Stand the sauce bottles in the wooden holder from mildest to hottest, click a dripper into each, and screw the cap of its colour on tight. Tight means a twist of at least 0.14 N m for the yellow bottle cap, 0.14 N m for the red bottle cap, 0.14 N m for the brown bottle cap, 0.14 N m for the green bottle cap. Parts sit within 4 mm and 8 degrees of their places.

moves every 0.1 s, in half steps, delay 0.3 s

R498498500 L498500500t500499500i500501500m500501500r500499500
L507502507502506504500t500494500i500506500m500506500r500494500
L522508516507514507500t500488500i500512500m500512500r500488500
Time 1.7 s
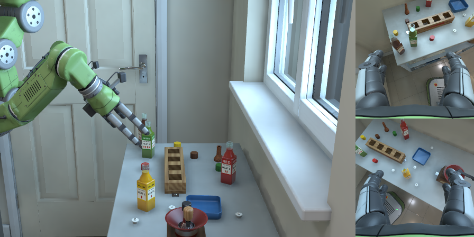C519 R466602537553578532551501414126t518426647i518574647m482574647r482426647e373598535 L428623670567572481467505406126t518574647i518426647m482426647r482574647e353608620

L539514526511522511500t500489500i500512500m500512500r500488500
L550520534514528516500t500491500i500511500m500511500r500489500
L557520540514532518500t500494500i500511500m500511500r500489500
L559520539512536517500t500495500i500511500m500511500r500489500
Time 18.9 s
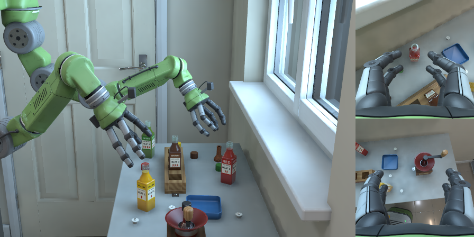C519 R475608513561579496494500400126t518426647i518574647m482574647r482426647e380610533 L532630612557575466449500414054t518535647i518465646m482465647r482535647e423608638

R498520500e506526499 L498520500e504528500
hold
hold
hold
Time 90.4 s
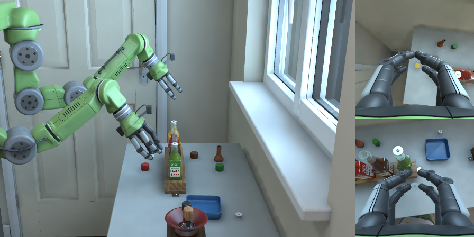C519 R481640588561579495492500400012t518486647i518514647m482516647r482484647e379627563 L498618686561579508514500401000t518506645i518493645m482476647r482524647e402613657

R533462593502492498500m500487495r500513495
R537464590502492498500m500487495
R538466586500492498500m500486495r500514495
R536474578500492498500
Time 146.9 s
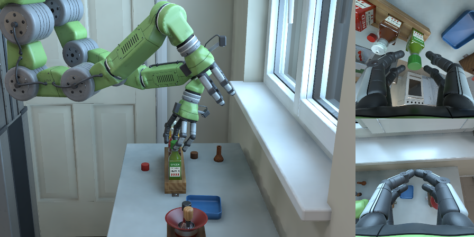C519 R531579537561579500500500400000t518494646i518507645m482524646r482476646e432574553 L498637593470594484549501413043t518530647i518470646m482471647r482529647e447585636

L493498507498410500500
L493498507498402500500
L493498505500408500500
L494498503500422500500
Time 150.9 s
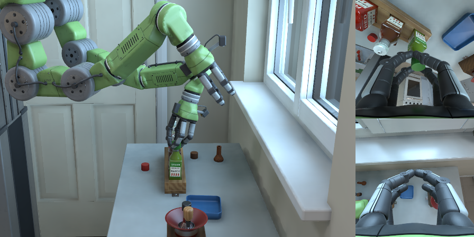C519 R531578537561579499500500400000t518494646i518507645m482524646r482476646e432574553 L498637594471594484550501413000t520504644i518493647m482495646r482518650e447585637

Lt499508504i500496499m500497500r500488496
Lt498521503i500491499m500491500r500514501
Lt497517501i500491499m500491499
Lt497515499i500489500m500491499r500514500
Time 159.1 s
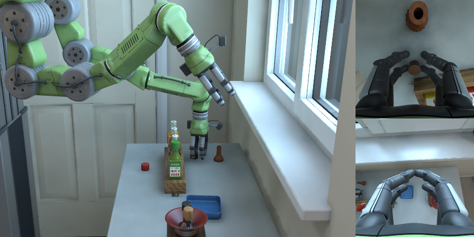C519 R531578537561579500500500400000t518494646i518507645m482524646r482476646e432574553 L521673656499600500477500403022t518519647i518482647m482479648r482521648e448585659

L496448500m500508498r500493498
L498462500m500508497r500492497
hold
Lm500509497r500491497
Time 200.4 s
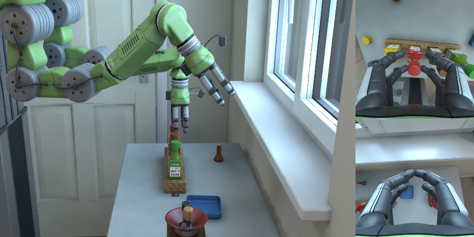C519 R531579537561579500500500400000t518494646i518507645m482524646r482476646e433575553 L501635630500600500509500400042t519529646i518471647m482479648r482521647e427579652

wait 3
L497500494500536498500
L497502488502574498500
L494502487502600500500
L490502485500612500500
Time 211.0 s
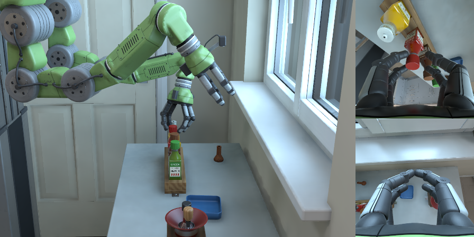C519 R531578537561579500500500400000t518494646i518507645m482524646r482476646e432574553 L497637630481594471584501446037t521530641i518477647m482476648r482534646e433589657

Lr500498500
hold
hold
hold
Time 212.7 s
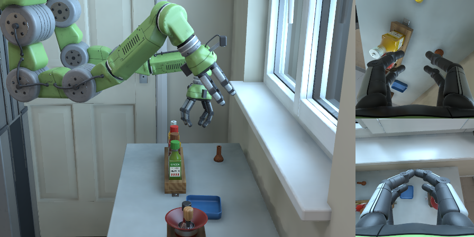C519 R531579537561579500500500400000t518494646i518507645m482524646r482476646e433575553 L516641655489598484588517545044t518530646i518470647m482470647r482530647e445580663

L435558562516418498500
L433552550514426496500
L440544537510438497500
L456534523508458497500
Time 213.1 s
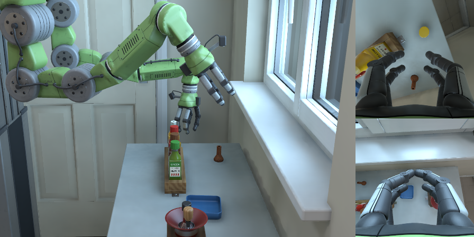C519 R531579537561579500500500400000t518494646i518507645m482524646r482476646e433575553 L508653673496600493545508589043t518530646i518470647m482470647r482530647e434588667

L475526513504478500500
L491514507502492500500
Le496518498
L498500500
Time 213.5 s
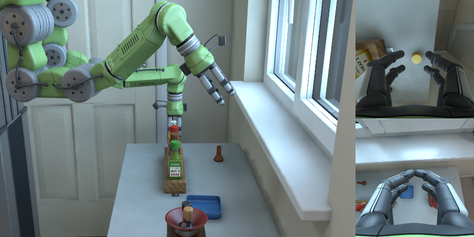C519 R531578537561579500500500400000t518494646i518507645m482524646r482476646e433575553 L496663682500600499501501600043t518530646i518470647m482470647r482530647e421593667

L496498498500500500500
hold
hold
hold
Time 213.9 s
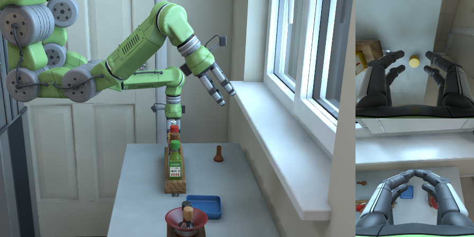C519 R531579537561579499500500400000t518494646i518507645m482524646r482476646e433575553 L495665683500600500497500600043t518530646i518470647m482470647r482530647e420595667

L500500500
L500510500
L500530500
L498538500
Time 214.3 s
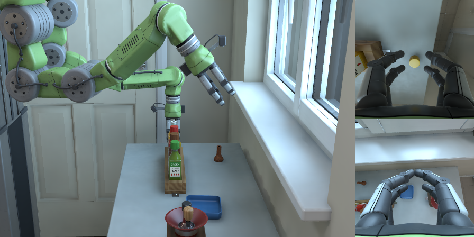C519 R531578537561579499500500400000t518494646i518507645m482524646r482476646e433575553 L495665682500600500497500600043t518530646i518470647m482470647r482530647e419595667

L498534500
L498522500
hold
hold
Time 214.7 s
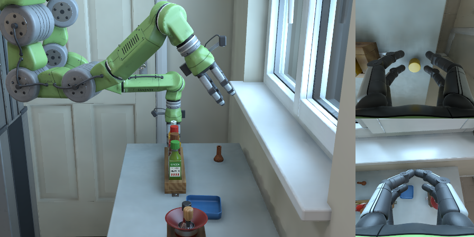C519 R531579537561579499500500400000t518494646i518507645m482524646r482476646e433575553 L495671682500600500497500600043t518530646i518470647m482470647r482530647e420596667

hold
hold
hold
L498500498
hold
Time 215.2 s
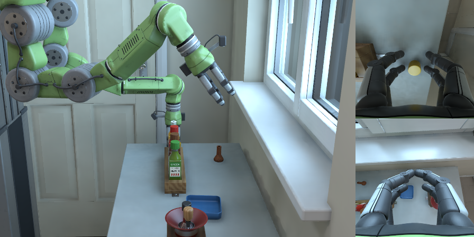C519 R531579537561579499500500400000t518494646i518507645m482524646r482476646e433575553 L495673682500600500497500600043t518530646i518470647m482470647r482530647e420597667

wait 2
Lt500495500i500506500m500506500r500494500
Lt500489500i500512500m500512500r500489500
L500498500t500496499i500507498m500507498r500494498
Lt500484495i500523492m500524491r500477492
Lt500497500i500503500m500501500r500500501
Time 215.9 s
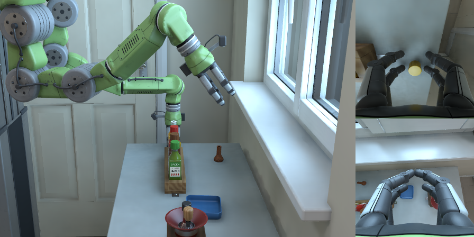C519 R531579537561579499500500400000t518494646i518507645m482524646r482476646e433575553 L495673682500600500497500600042t518529646i518471647m482471647r482529647e420597667

Lt500494499i500509498m500512497r500488497
Lt500486494i500520490m500530486r500470486
Lt500474485i500536476m500544472r500456472e498508498
Lt500482490i500525484m500539477r500461478
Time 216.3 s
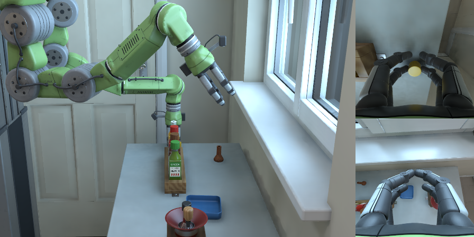C519 R531579537561579499500500400000t518494646i518507645m482524646r482476646e433575553 L495673682500600500497500600010t518515644i518489643m482480646r482521646e421597667

L498498500t500510505i500483507m500501501r500498501
Lt500511505i500482508r500498502
Lm500502501
Lr500495500
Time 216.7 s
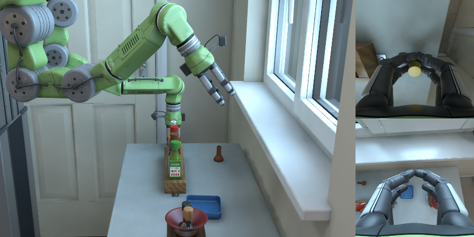C519 R531579537561579499500500400000t518494646i518507645m482524646r482476646e433575553 L495673682500600500497500600000t518508641i518499639m482481645r482520645e420598667

Li500498501m500504500
Lm500505499r500494499
Lm500506499r500494499
L498492500t500499500i500501500m500507498r500493498
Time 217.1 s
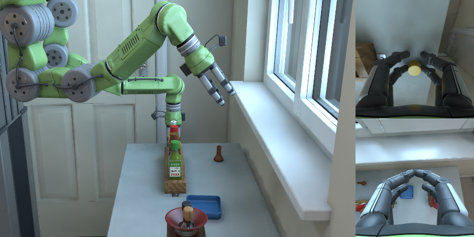C519 R531579537561579499500500400000t518494646i518507645m482524646r482476646e433575553 L495673682500600500497500600021t518519646i518482646m482479647r482521648e420598667

L498480500
L498462500m500508498r500493498
L498448500r500492498
L498452500m500509497r500492497
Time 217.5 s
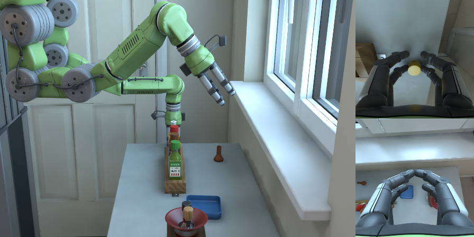C519 R531579537561579499500500400000t518494646i518507645m482524646r482476646e433575553 L495673682500600500497500600021t518519646i518481647m482479648r482521648e420598667

hold
L498494500m500510497r500491497
Lm500510497r500491497
Lr500490496
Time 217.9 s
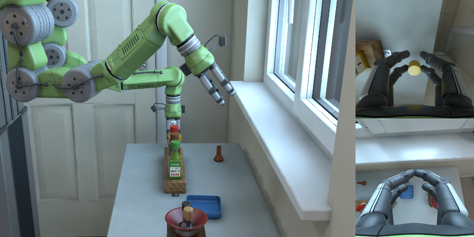C519 R531578537561579499500500400000t518494646i518507645m482524646r482476646e433575553 L495664682501600500497500600020t518518646i518482647m482479648r482520648e419595667

Lm500511496
Lr500489496
Lm500512496
R496494500e502494500 L498494500m500512496r500488496e502500500
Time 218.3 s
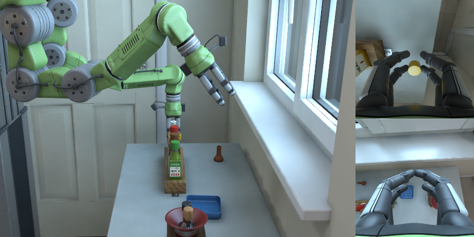C519 R531579537561579499500500400000t518494646i518507645m482524646r482476646e433575553 L495663682500600500497500600020t518518646i518482647m482479648r482520647e419595667

R498480500e502482500 L498480500e502490500
R498464500e504470500 L500464500e502476500
R498460500e504466500 L498462500m500513495r500487496e502468500
R496466500e502468500 L498466500e502468500
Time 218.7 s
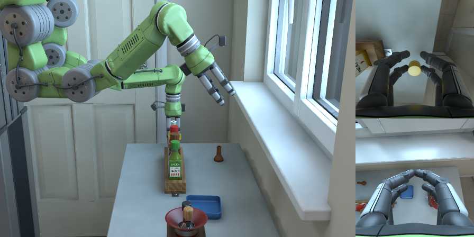C519 R531578537561579500500500400000t518494646i518507645m482524646r482476646e433574553 L495663682500600500497500600020t518518646i518482647m482480647r482520647e419595667

R496470500e502470500 L498470500r500486496e502470500
R498480500e498478500 L498480500m500514495e502474500
Re498490502 Lr500485495e502484500
hold
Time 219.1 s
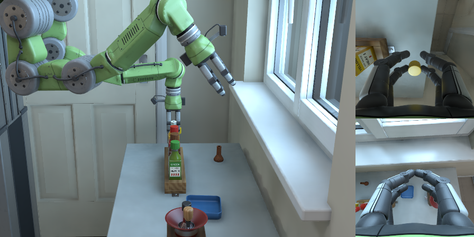C519 R531571537561579500500500400000t518494646i518507645m482524646r482476646e433568553 L495656682500600500497500600020t518518646i518482647m482480647r482520647e419589667

Lm500515495r500484495
hold
Lr500483494
hold
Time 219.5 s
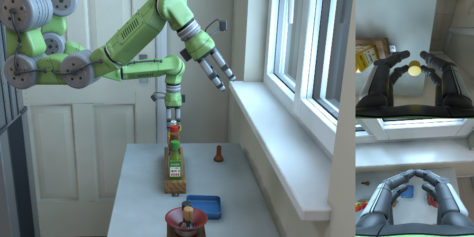C519 R531569537561579499500500400000t518494646i518507645m482524646r482476646e433565553 L495653682500600500497500600020t518518646i518482647m482480647r482521647e420586667

L498488500500482500500m500516495
L498476498500458500500r500482494
L499462494500430500500m500517494
L501456490500410500500
L502456480500398500500r500482493
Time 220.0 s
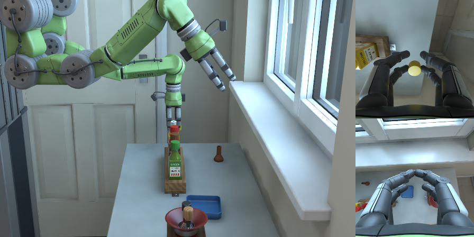C519 R531569537561579499500500400000t518494646i518507645m482524646r482476646e433565553 L495652682500600500488500599020t518518646i518482647m482480647r482520647e419585667

L502460470500396500500m500518494
L503464461500394500500r500481493
L505468455498394500500m500519493e507482489
L504470453498394500500r500481493e507494489
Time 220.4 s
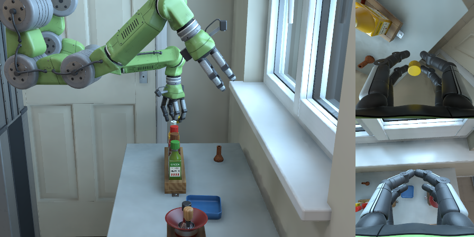C519 R531569537561579499500500400000t518494646i518507645m482524646r482476646e433565553 L496643679500600500430500572020t518518646i518482647m482480647r482520647e419580666

L504470453498394500500m500520493e509496489
L504468453500394500500r500480493e511494489
L504468453500396500500e513494488
L504470453500394500500m500521492e512494486
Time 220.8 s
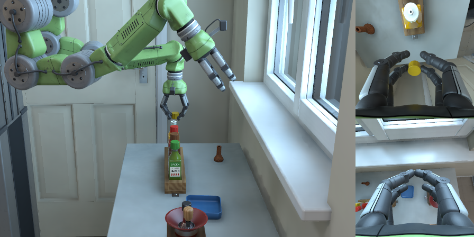C519 R531569537561579499500500400000t518494646i518507645m482524646r482476646e433565553 L497637669500600500400500503020t518518646i518482647m482480647r482520647e420576664

L506470453498394500500r500479492e515494488
L504470453498394500500e515492488
Re502498500 L504470453498394500500e514494486
L503480461500404500500m500522492e511490489
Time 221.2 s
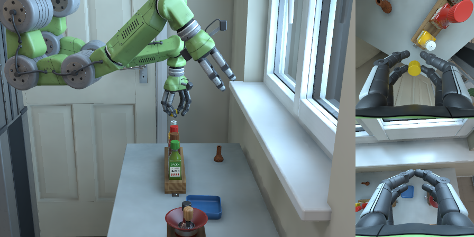C519 R531569537561579499500500400000t518494646i518507645m482524646r482476646e433565553 L499631659500600501426501433020t518518646i518482647m482480647r482520647e421575661

L501496474500418500500r500478492e507492493
R496498500 L500506486500436500500m500523491
L498512496500456500500r500478491
L498508500500476498500
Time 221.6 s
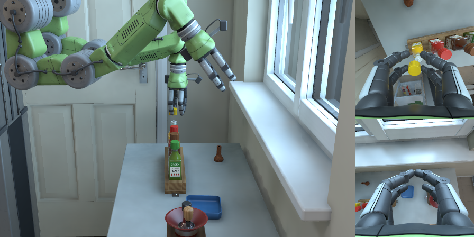C519 R531569537561579499500500400000t518494646i518507645m482524646r482476646e433565553 L500626651500600500488500401020t518518646i518482647m482480647r482520647e423573659

Lm500523491r500477491
hold
Lm500524490
hold
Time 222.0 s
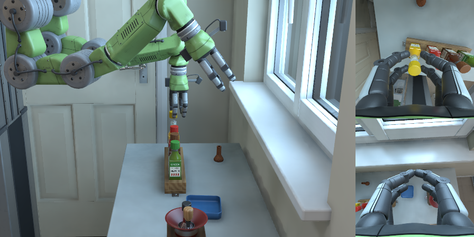C519 R531569537561579499500500400000t518494646i518507645m482524646r482476646e432565553 L500628649500600500516500401020t518518646i518482647m482480647r482520647e424572658

Lr500476490
Lm500525490
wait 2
Lm500525489r500475490
Lm500526489
Lr500475489
L500508502
L500520502r500474489
L500524502m500527489
L498522502m500527488
L498518502498500500500
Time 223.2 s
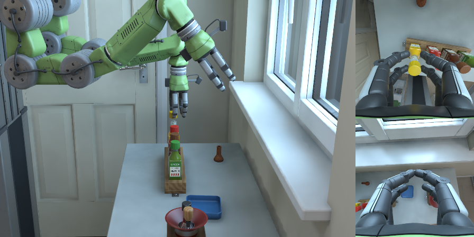C519 R531569537561579500500500400000t518494646i518507645m482524646r482476646e432565553 L500628649500600500516500401020t518518646i518482647m482480647r482520647e423573658

L496518500r500473488
L498510500500500500500m500528488
hold
hold
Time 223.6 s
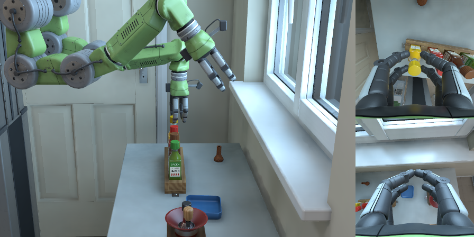C519 R531569537561579500500500400000t518494646i518507645m482524646r482476646e432565553 L501633650500600500516500401020t518518646i518482647m482480647r482520647e424575658

L498502496500534500500
L497502490500572500500m500529487
L494502487500596500500r500472488
L492502485500610498500
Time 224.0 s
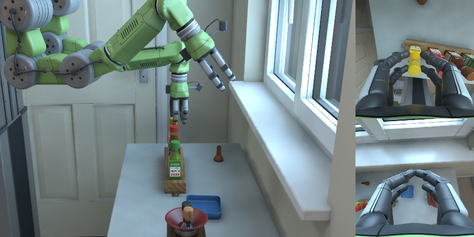C519 R531569537561579500500500400000t518494646i518507645m482524646r482476646e432565553 L501635650500600500516500401020t518518646i518482647m482480647r482519647e424575658

L488502485500616500500r500472487
L486502488500616500500
L485502492498616500500
L481502494498616500500m500530486r500471487
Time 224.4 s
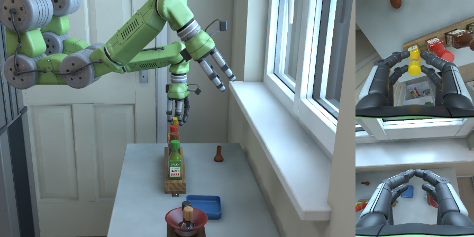C519 R531569537561579500500500400000t518494646i518507645m482524646r482476646e433565553 L500635647500600500455500411020t518518646i518482647m482480647r482520647e424577658

L480502498500616500500
L480502500500616500500
L482502504500616500500
L483502508500616500500
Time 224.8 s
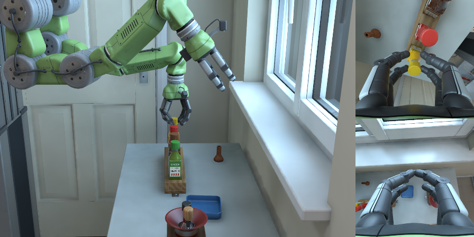C519 R531569537561579500500500400000t518494646i518507645m482524646r482476646e433565553 L497635645500600500404500473020t518518646i518482647m482480647r482519647e421581657

L483502512500616502500m500531486r500470486
L486502514500616502500
L490502515498616500500
L492502517498618500500m500531485
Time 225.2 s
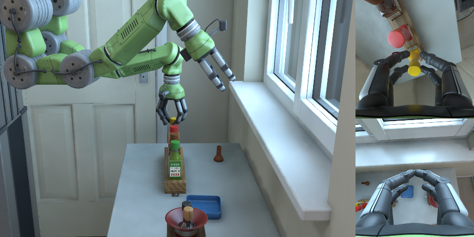C519 R531569537561579500500500400000t518494646i518507645m482524646r482476646e433565553 L494635645501600500415500553020t518518646i518482647m482480647r482519647e418584658

L496502519500618500500
L500502518500616500500m500532485r500469486
L504502518500616500500
L508502515500614500500
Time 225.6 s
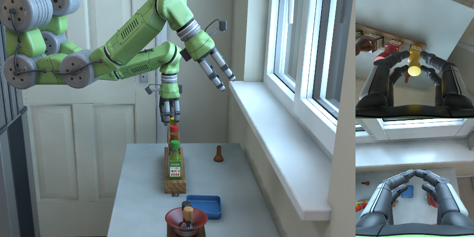C519 R531569537561579500500500400000t518494646i518507645m482524646r482476646e433565553 L492635648500600499483501599020t518518646i518482647m482481647r482519647e416588659

L510502513502614500500
L511502511502616500500
L513502507500618500500r500468485
L515500504500616500500m500533484
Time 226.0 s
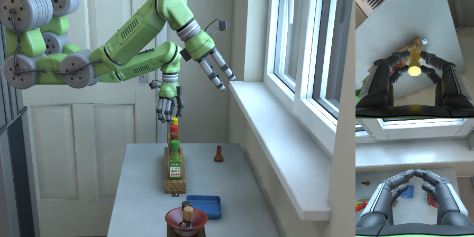C519 R531569537561579500500500400000t518494646i518507645m482524646r482476646e433565553 L493635652500600499561500579020t518518646i518482647m482481647r482519647e418591660

L516500502500616500500
L516502498500614500500
L513500494500604498500
L509500493500586498500
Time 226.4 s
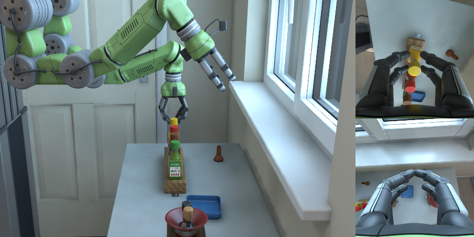C519 R531569537561579499500500400000t518494646i518507645m482524646r482476646e433565553 L496635653500600499600500508020t518518646i518482647m482481647r482519647e422593660

L503500496502552498500m500534484
L500500498502520500500r500467484
hold
Lm500534483
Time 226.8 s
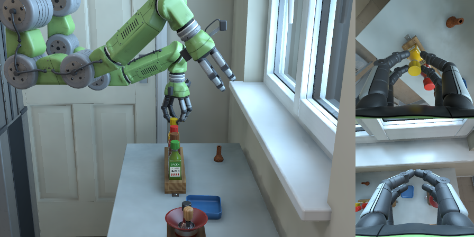C519 R531569537561579499500500400000t518494646i518507645m482524646r482476646e432565553 L499635652500600499578500438020t518518646i518482647m482481647r482519647e425595659

Lt500511500i500488500m500514495r500488495
Lm500488500r500512500
Lt500509500m500489499r500511499
Li500496500m500489499r500512499
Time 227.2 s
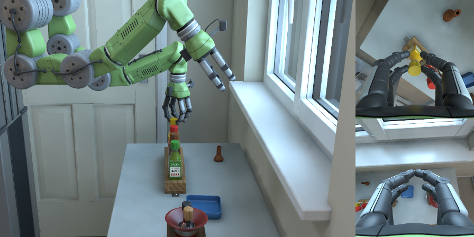C519 R531569537561579500500500400000t518494646i518507645m482524646r482476646e432565553 L499635652500600500572500431020t518518646i518482647m482481647r482519647e426595659

Lm500491500r500508500
Lm500498501r500502501
Lm500501501r500498501
Lm500503500
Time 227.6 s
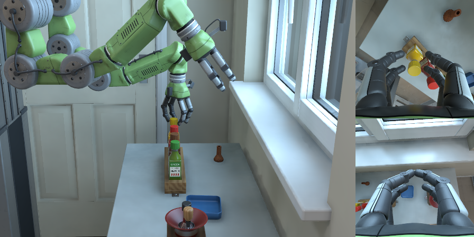C519 R531569537561579500500500400000t518494646i518507645m482524646r482476646e432565553 L499636652500600500573501431042t518529646i518471647m482470646r482531646e426595659

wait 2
Re502498500 L495500505498464500500e500510502
L489498507500428500500
L483498508500402500500
L480498504500390500500
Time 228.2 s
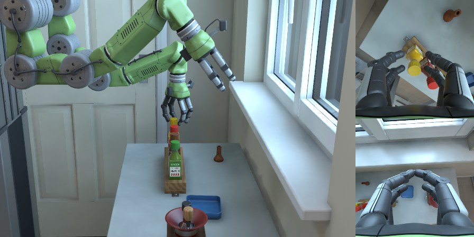C519 R531569537561579500500500400000t518494646i518507645m482524646r482476646e432565553 L499636652500600500573500431042t518529646i518471647m482470646r482530647e426595659

L480500502500384500500
L482498498500384500500
L481500494500382500500
L483500492500382500500e484488498
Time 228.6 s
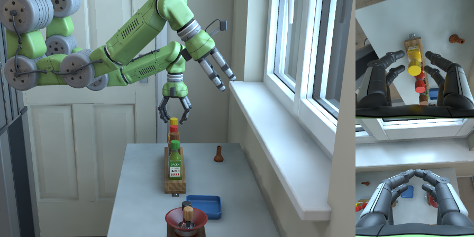C519 R531569537561579500500500400000t518494646i518507645m482524646r482476646e432565553 L497635653500600500599500489042t518529646i518471647m482470646r482530647e423595659

L486500488500384500500e490492497
L490498485500384500500
L492498485500382502500
L494498485498384500500
